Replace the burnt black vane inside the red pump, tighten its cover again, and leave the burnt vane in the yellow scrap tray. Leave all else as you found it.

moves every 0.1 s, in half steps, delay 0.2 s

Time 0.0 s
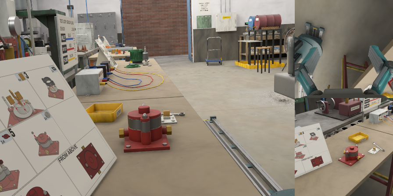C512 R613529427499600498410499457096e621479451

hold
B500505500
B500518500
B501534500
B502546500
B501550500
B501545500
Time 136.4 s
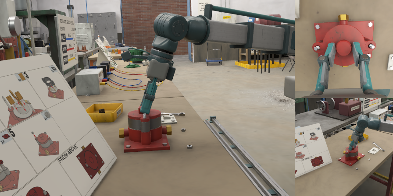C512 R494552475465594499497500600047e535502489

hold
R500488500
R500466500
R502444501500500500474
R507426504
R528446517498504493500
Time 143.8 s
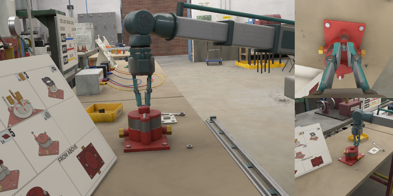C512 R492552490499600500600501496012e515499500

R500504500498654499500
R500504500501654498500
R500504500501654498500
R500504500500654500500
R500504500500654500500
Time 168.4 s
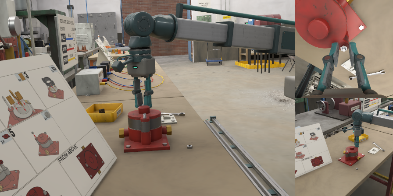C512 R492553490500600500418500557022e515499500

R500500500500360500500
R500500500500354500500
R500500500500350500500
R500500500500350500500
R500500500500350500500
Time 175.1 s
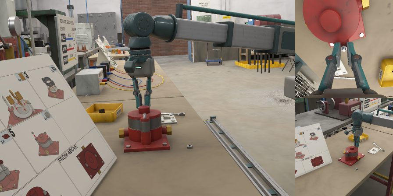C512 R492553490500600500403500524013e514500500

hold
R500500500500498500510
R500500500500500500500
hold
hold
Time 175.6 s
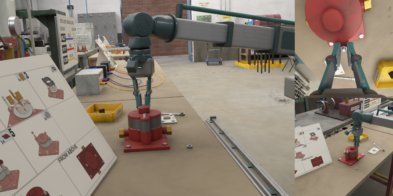C512 R492553490500600500402500521014e514500500

hold
hold
R500490500
R500470500
R503448497500498500500
R508432491500494500500
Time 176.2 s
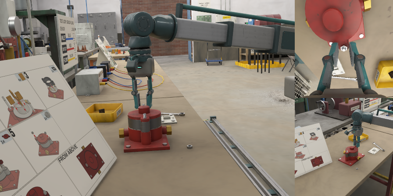C512 R492552490500600500402500521023e514498500

R516442479499472504500
R529468464496436510500
R538496454494402516500
R543516448496382520500
R543524445497374524500
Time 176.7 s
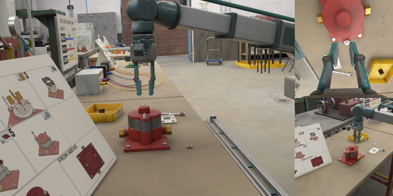C512 R496543485496600498400496494023e520491497

R546528442500370527500
R551534436506370524500
R559540429511370518500
R560544428518372510500
R556542432521370500500
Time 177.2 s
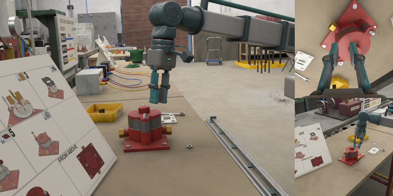C512 R506549473485599491443484420023e535497491

R553540440524370494500
R549538444522368490500
R547540446519374487500
R546548447516384488500
R538556456512410489500
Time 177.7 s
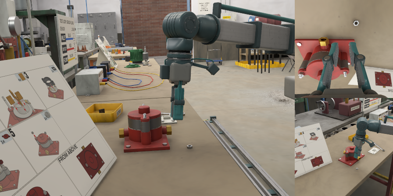C512 R515556462493600496519497402023e539502480

R526562470507444492500
R516552485
hold
R503516497
hold
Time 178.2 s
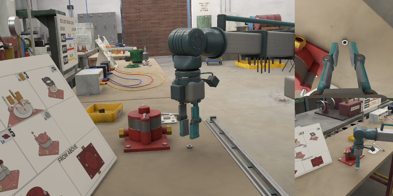C512 R521567455500600500563500422023e541512470

hold
hold
R498510499
R497520497498502499500
R495530496
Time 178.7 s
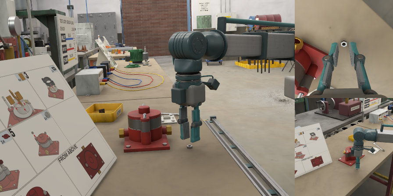C512 R522568455500600500563500422023e541513470

R497530497
R498522499500502500500
hold
hold
hold
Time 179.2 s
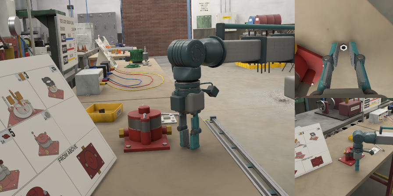C512 R521573454500600500562500421023e540517470

hold
R500500500500500500478
hold
hold
hold
hold
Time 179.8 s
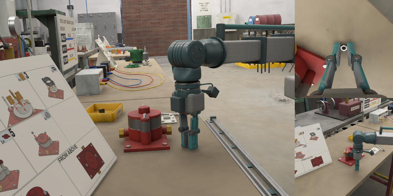C512 R521573454500600500562500421013e540517470

hold
R499486502
R496460502
R486440504500478500500
R472432508500442500500
R460438510500404500500
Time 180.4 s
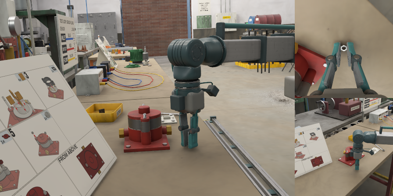C512 R521570454500600500562500422012e540513470

R453446512499378502500
R453454512499364502500
R454462510499358502500
R457464510502356501500
R458466511502356501500
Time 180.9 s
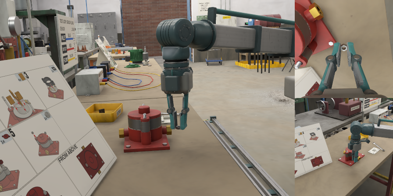C512 R513558456500600499598500480012e532504471

R460466510502356501500
R460466510500354500500
R458464508500354500500
R457462510500354500500
R453462512499356502500
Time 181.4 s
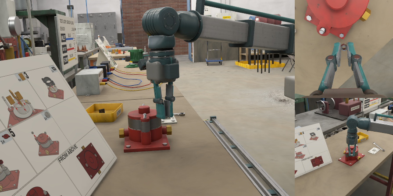C512 R504551458500600500570500571012e524497472

R451466513499358502500
R455482511499378502500
R464510508500416500500
R476524506500454500500
R486524504
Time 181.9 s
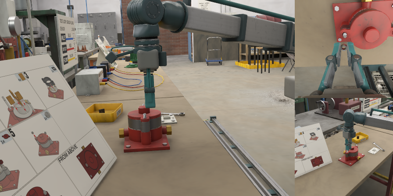C512 R495545460500600499484501599012e516493474

hold
hold
hold
hold
hold
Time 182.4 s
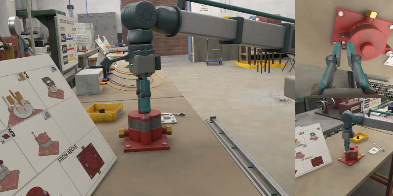C512 R493549461500600499471501596012e514495474

R500504500
R500508500502500501500
R500512500
R501512498
R501512498
R500512500
hold
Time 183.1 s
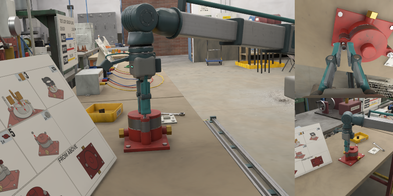C512 R493550461500600500471500596012e514497474

hold
hold
R500502500500534500500
R500502500500570500500
R500502500500610500500
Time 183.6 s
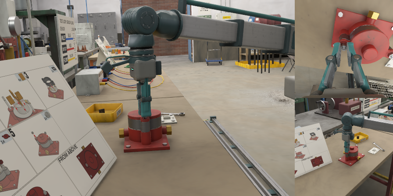C512 R493551461500600500471500596012e514498474

R500502500500636500500
R499502502500652500500
R499502502500658500500
R499502502500660500500
R499502502500660500500
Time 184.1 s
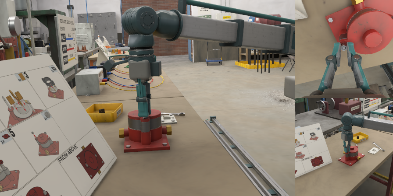C512 R493551461500600500549500587012e514498474

R499502502500662500500
R499502502500662500500
R499502502500662500500
R499502502500660500500
R499502502500660500500
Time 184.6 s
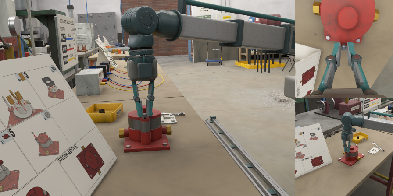C512 R493552461500600500600500506012e514498474

R499502502500662500500
R499502502500662500500
R499502502500662500500
R500502500500660500500
R500502500500660500500
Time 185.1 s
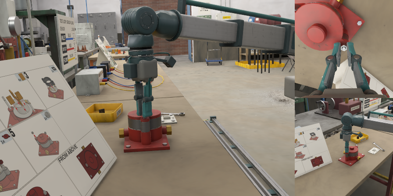C512 R493552461500600500550500413012e514498474

R500502500500662500500
R500502500500662500500
R500502500500662500500
R500502500500660500500
R500502500500660500500
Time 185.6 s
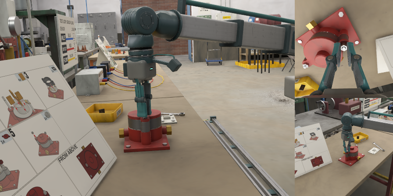C512 R493552461500600500436500423012e514498474

R500502500500658500500
R500502500500646500500
R500502500500630500500
R500502500500600500500
R500502500500572500510
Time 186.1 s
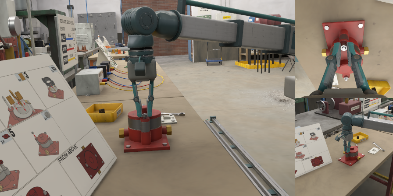C512 R493552461500600500402500519012e514498474

R500502500500544500509
R500502500500524500500
hold
hold
hold
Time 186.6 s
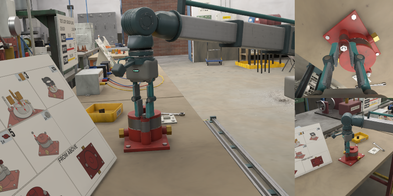C512 R493552461500600500418500557022e514499474

hold
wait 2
R500500500500468500500
R500500500500434500500
R500500500500396500500
R500500500500372500500
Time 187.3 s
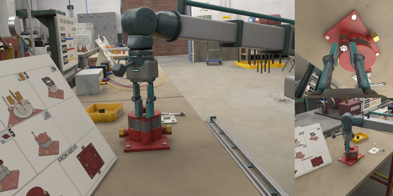C512 R493552461500600500411500546022e514498474

R500500500500360500500
R500500500500354500500
R500500500500352500500
R500500500500350500500
R500500500500350500500
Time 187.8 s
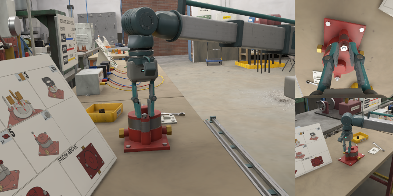C512 R493552461500600500410500457022e514498474

R500500500500350500500
R500500500500350500500
R500500500500350500500
R497500500500350500500
R497500500500350500500
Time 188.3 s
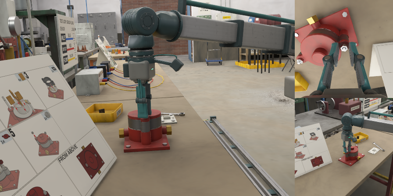C512 R493552461500600500491500400022e514498474

R500500500500350500500
R500500500500350500500
R500500500500350500500
R500500500500350500500
R500500500500350500500
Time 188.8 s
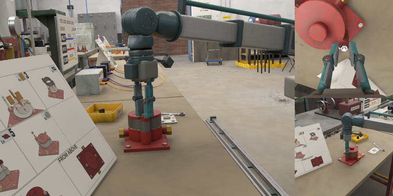C512 R493552461500600500581500441022e514498474

R500500500502350501500
R500500500502350501500
R500500500500350500500
R500500500500350500500
R500500500500352500500
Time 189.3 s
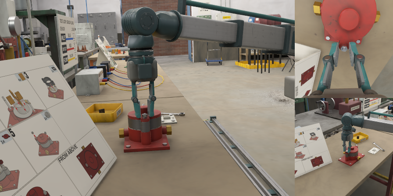C512 R493552461500600500592500539022e514498474

R500500500500364500500
R500500500500380500500
R500500500500408500500
R500500500500434500485
R500500500500460500500
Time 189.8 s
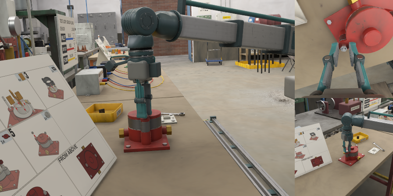C512 R493552461500600500527500596022e514498474

R500500500500478500500
hold
hold
hold
hold
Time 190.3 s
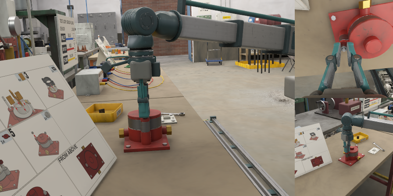C512 R493552461500600500509500600012e514498474

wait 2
R500500500500532500500
R500500500500566500500
R500500500500604500500
R500500500500628500500
R500500500500640500500
R500500500500646500500
